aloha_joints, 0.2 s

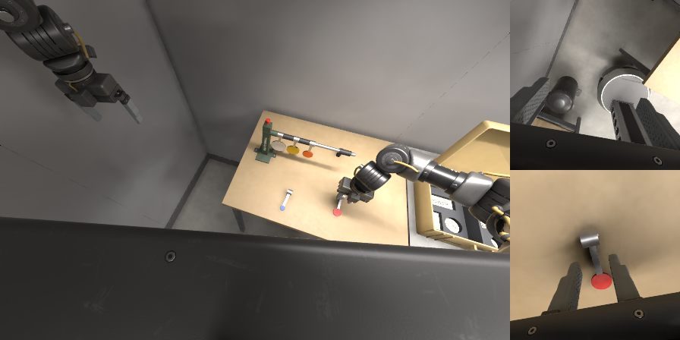R joints 45 49 -75 100 -73 -31 -28, 399 -344 50, 0 0 -100, -34 -94 0, 35. L joints -40 135 27 113 -56 21 146, 465 416 388, 0 0 -100, 0 -100 0, 110. Torso joints 919. Camera 115 5 776, 47 3 -88, 7 -100 0
[-0.704, 2.355, 0.476, 1.979, -0.985, 0.372, 2.547, 1.00, 0.783, 0.862, -1.308, 1.749, -1.275, -0.543, -0.485, 0.32, 0.919]

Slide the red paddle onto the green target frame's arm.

[-0.704, 2.355, 0.476, 1.977, -0.985, 0.373, 2.545, 1.00, 0.784, 0.862, -1.307, 1.746, -1.275, -0.539, -0.487, 0.32, 0.919]
